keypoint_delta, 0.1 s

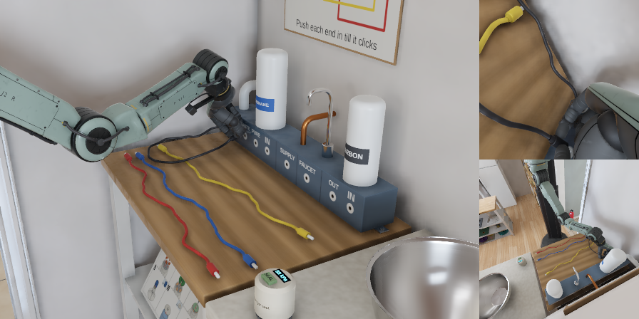R -7 567 1388, 53 84 2, -36 20 91, 0, tips 16 42 128, 26 68 132, 8 54 76, -14 52 67. Base. Camera 1465, 0 41 91, 100 0 0

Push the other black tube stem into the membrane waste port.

R502500501497501503500499495t505516491i502484489m500500500r500500500 B500500500
